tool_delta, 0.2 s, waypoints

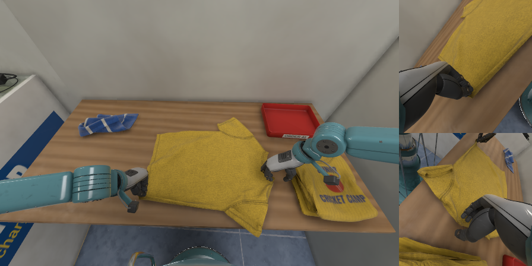R 275 530 240, 29 96 -8, -92 30 26, 32, tips 15 24 124, 21 70 126, 4 70 125. L -192 538 189, -5 98 -21, -25 -21 -94, 0, tips 14 -47 123, 22 -48 125, 4 -46 124. Base. Head 0 50. Camera 580, 0 77 64, 100 0 0

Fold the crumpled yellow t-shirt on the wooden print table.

R510503488498505516499t500500500i500499500m500499500 L500500500t506468482i496523487m501509495
